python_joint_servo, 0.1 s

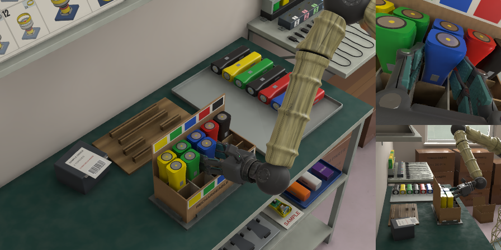R joints 115 15 43 110 -139 -89 137, 836 -100 935, 82 -47 -34, -50 -87 0, 54. Torso joints 604. Base. Camera 600 983 2108, 19 -70 -69, -97 -26 -1
arm.servo_j([2.000, 0.260, 0.752, 1.914, -2.421, -1.552, 2.386])
arm.gripper.move(0.054)
torso.move(0.604)
base.move(0.000, 0.000, 0.000)

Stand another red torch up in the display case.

arm.servo_j([2.005, 0.261, 0.754, 1.919, -2.418, -1.554, 2.385])
